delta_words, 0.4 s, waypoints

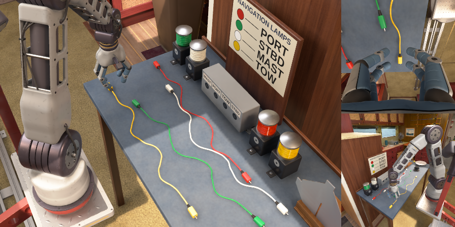R -211 1015 1097, -1 100 3, -88 1 -48, 36, tips 18 -26 146, 18 26 147, -18 26 147, -18 -26 147. Base. Camera 1100, -1 74 68, 100 2 0

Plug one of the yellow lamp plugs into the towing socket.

R left 17 down 37 away 24 tipaway 0 open 1t500500500i500501500m500501500r500500500 B500500500
